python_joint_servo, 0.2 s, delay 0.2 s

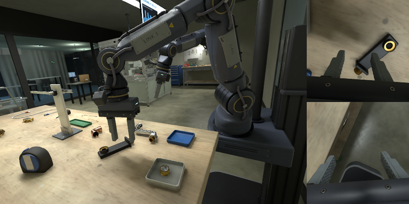R joints -48 46 12 77 -33 61 41, 412 199 117, 29 16 -95, 49 -87 1, 83. L joints 34 13 -12 88 -13 65 64, 340 542 60, 0 0 -100, 97 26 0, 48. Torso joints 419. Camera 46 824 267, 51 -82 -26, -86 -51 -8
right.servo_j([-0.840, 0.796, 0.206, 1.350, -0.568, 1.068, 0.710])
right.gripper.move(0.083)
left.servo_j([0.591, 0.226, -0.201, 1.539, -0.222, 1.135, 1.122])
left.gripper.move(0.048)
torso.move(0.419)

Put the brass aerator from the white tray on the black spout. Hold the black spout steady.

right.servo_j([-0.929, 0.948, 0.233, 1.289, -0.684, 0.802, 0.636])
right.gripper.move(0.076)
left.servo_j([0.572, 0.143, -0.326, 1.622, -0.193, 1.112, 1.757])
left.gripper.move(0.043)
